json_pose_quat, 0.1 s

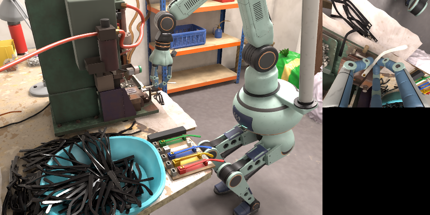R 443 -60 104, 14 0 -99, 1 100 0, 8, tips 0 -16 148, 8 6 147, -9 5 147. Base. Camera 848 926 593, -34 -80 -49, -92 40 -3
{"arm": {"position": [0.443, -0.060, 0.104], "rotation": [0.070, 0.005, 0.998, 0.001], "gripper": 0.008, "thumb": [0.000, -0.016, 0.148], "index": [0.008, 0.006, 0.147], "middle": [-0.009, 0.005, 0.147]}, "base": [0.000, 0.000, 0.000]}

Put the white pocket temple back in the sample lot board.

{"arm": {"position": [0.438, -0.008, 0.103], "rotation": [0.068, 0.004, 0.998, 0.002], "gripper": 0.000, "thumb": [0.000, -0.014, 0.147], "index": [0.008, 0.003, 0.147], "middle": [-0.009, 0.004, 0.147]}}
